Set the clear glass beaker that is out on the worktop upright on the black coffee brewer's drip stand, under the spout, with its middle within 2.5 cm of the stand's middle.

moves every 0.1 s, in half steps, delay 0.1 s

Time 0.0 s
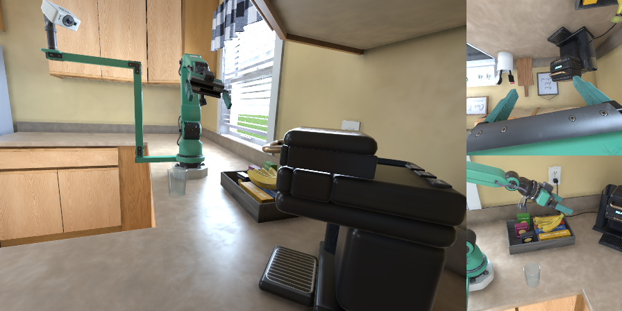C512 R486495418527552419591514539110

hold
R497504504501496506500
R491512509501492518500
R483524518505482535500
R473536528506472552500
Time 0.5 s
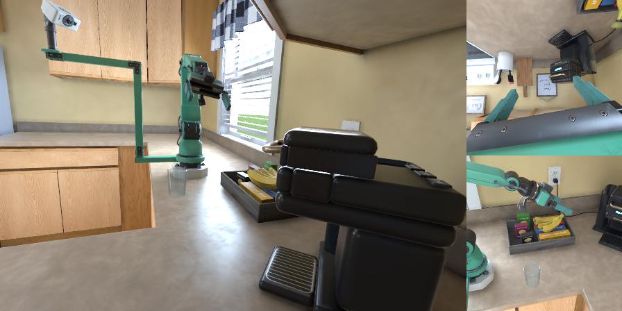C512 R486496418526554420589519541110

R466546535510462564500
R461552541514454571500
R459556544515448573500
R457556546517444571500
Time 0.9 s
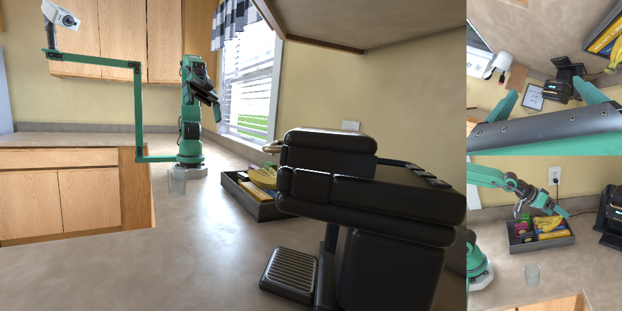C512 R480504424520567428566545561110

R457558546520440570500
R454558548522436566500
R456558548525432562500
R456558548525430558500
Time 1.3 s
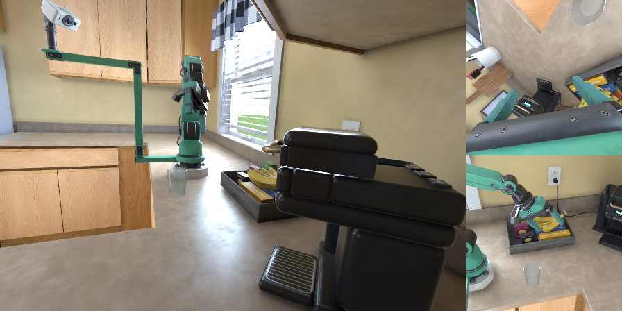C512 R473514432513581443519554582110

R457558546526426555500
R457558546527424549500
R457560544528422545500
R459560540529420539500
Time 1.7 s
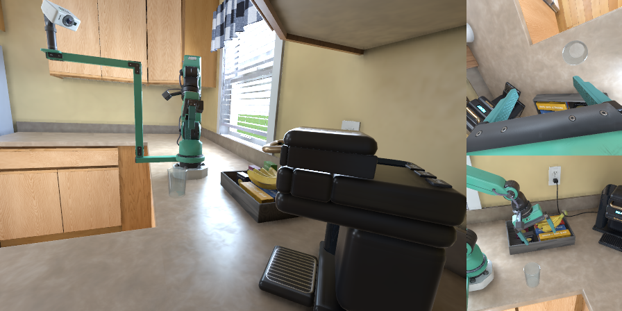C512 R466524440506592461467539586110

R462562537529416535500
R462564535528414531500
R465566529527412524500
R468568523525412520500
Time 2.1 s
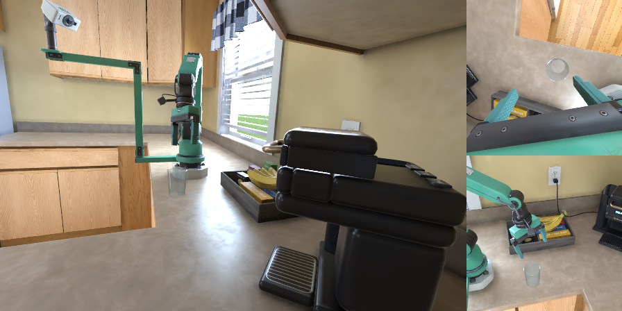C512 R460534447502598479424515563110

R475568516522412515500
R481566507516416513500
R486558500511428508500
R490546497505444505500
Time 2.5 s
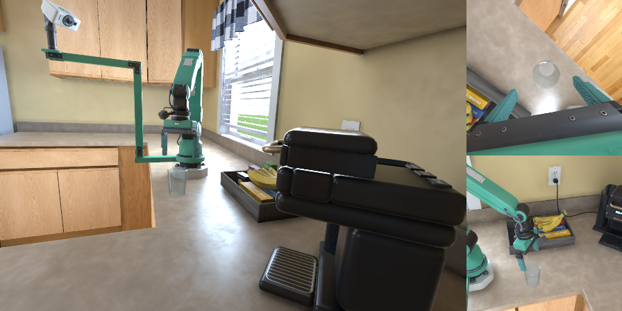C512 R456546449500600491402502519110

R497530495502464502500
hold
hold
hold
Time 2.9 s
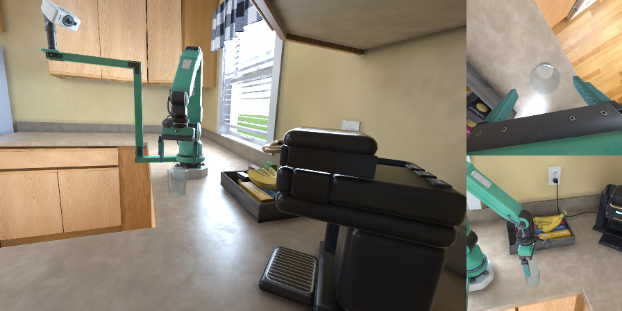C512 R455551449500600493400500499110

R500500500500500500500
hold
R498502500
R498510498
R498522498
R500538498
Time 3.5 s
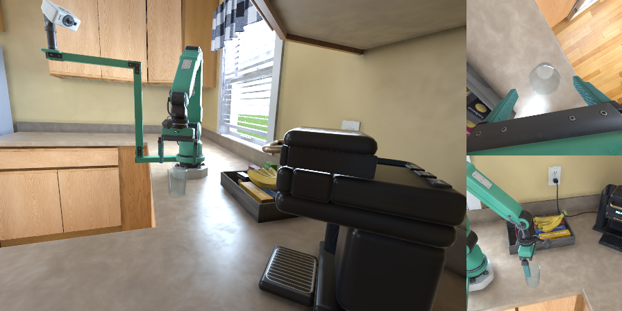C512 R455551449500600493400500499110

R500552498
R498564498
R498568498
R498562498
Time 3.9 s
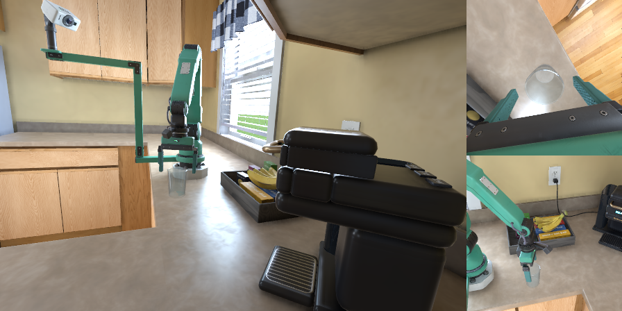C512 R455561448500600493400500499110

R500552498
R500540498
R500530500500502500500
hold
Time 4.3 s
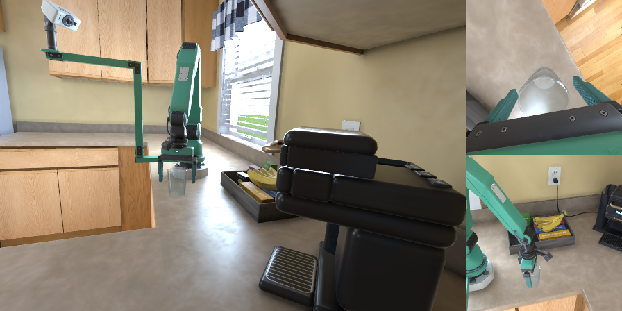C512 R455569448500600493400500499110

R500508500
hold
R500500500500500500460
R500500500500500500460
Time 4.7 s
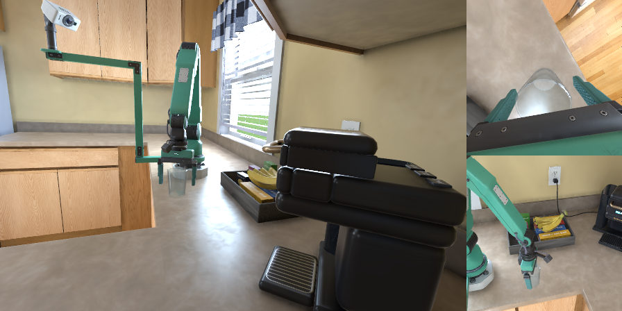C512 R455571448500600493400500500110

R500500500500500500460
R500500500500500500460
R500500500500500500468
hold
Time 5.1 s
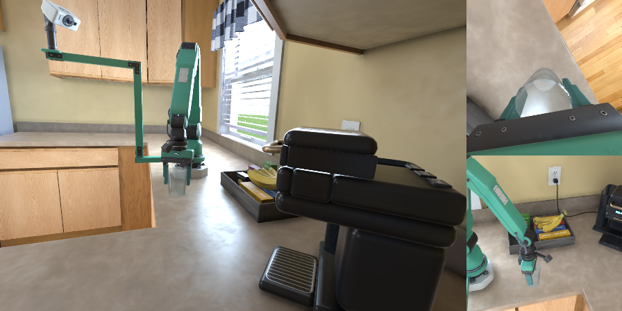C512 R455571448500600493400500500072

hold
hold
hold
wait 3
R500482498500498500500
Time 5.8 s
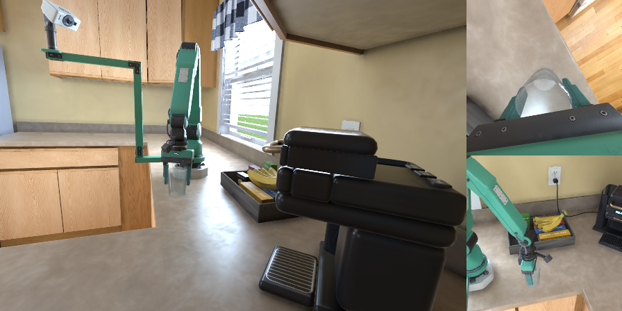C512 R455571448500600493400500500071

R503464492
R515446470500494500500
R531442444500490500500
R545456414500484500500
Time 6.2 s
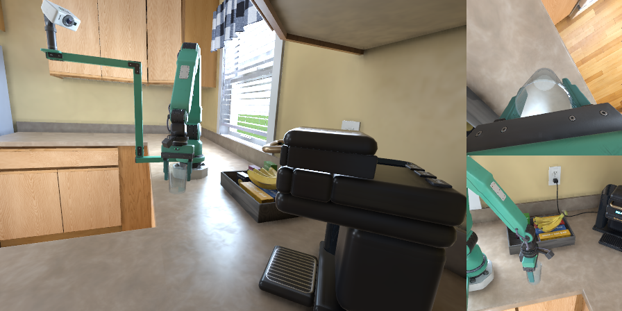C512 R456565445500600493400500498071

R559476394500482500500
R564492382500482500500
R567498379498484500500
R564500384498486500500
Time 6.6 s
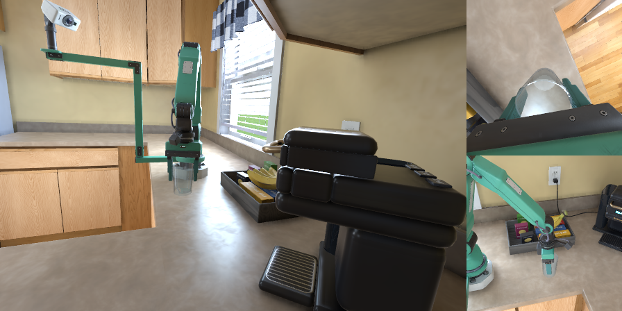C512 R465561427501600494401500488071

R559500394498488500500
R547502414
R534502438500494500500
R520502465
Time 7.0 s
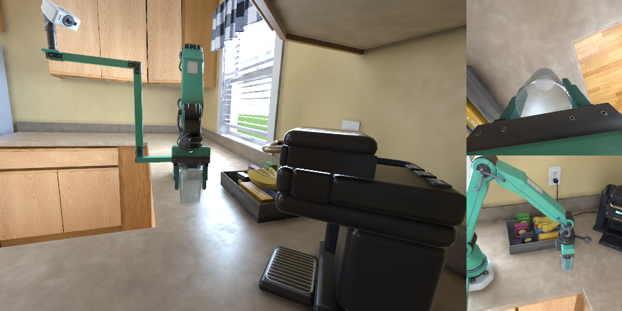C512 R474561410501600493402500481071

hold
hold
hold
hold
R505502493
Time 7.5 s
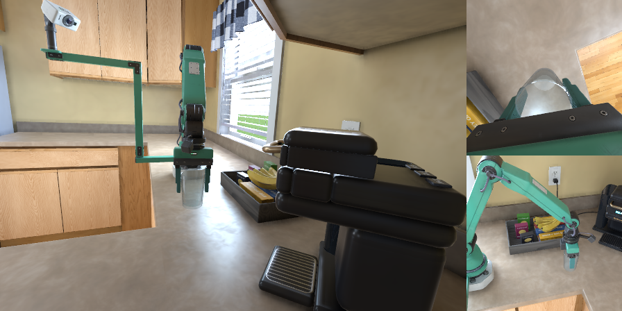C512 R476561407501600494402500480071

R509508483
R514520474500498500500
R514530472
R513536478
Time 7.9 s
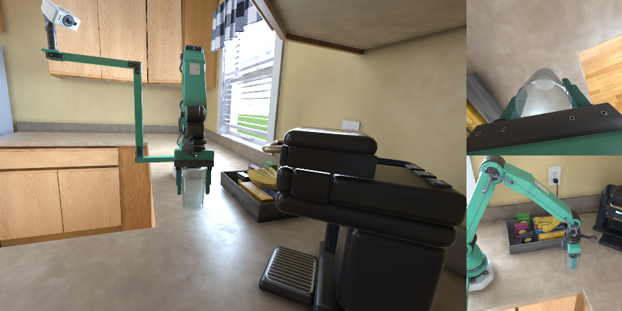C512 R477563405501600494402500480071

R509536483498498500500
R505530491
R503524496
R502514498
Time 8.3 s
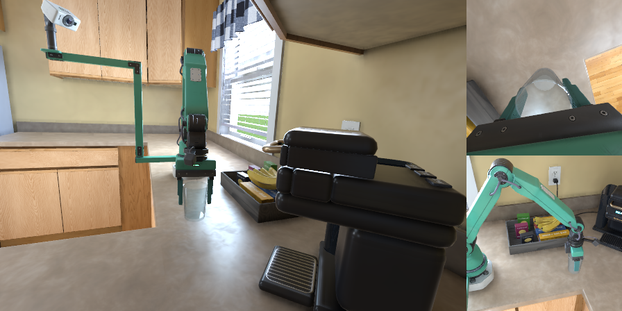C512 R479569402501600493402500479071

R500508500
R500502500
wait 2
R500500500500500500517
hold
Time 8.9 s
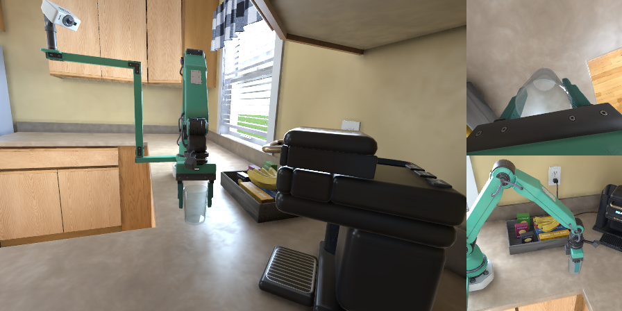C512 R479571402502600493402500479071

hold
hold
hold
hold
R500500500494500499509
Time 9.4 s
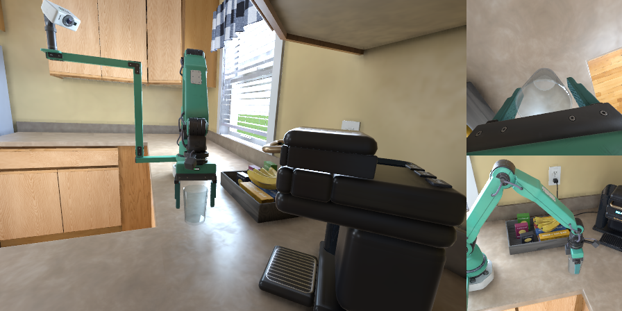C512 R479571402502600493402500479088

R500498498484500496500
R501496496469500493500
R501496492451500489500
R502494490439500487500
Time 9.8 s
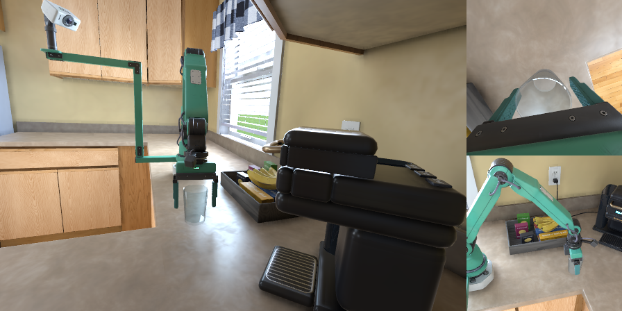C512 R479571401503599485402500479097

R502496490433500486500
R501496492433500486500
R501498494437500486500
R503502494439500487500
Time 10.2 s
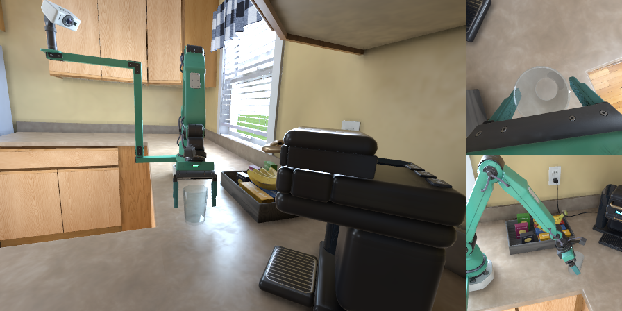C512 R479570400511587451402500479097

R503506494443500487500
R503512494447500488500
R501518496453500489500
R501520496465500493500
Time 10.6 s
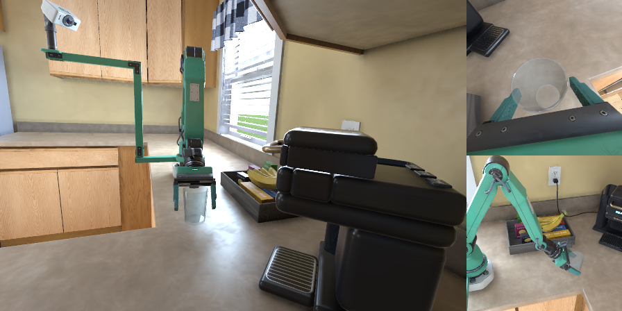C512 R480571399516565425402500479097

R500516498477500494460
R500510498486500498460
R500506500494500499464
hold
